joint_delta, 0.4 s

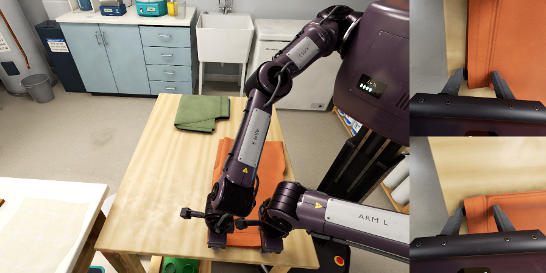R joints 78 -9 -127 35 -66 19 -5, 561 -52 822, -7 -10 -99, -55 -82 12, 56. L joints 72 18 -103 80 -65 -8 117, 443 29 823, -7 -11 -99, -55 -82 13, 55. Torso joints 808. Base. Camera 740 181 1505, -37 -64 -68, -87 50 1

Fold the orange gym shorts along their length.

R490494494485505503496500 L496497498494504499497500 B500500500
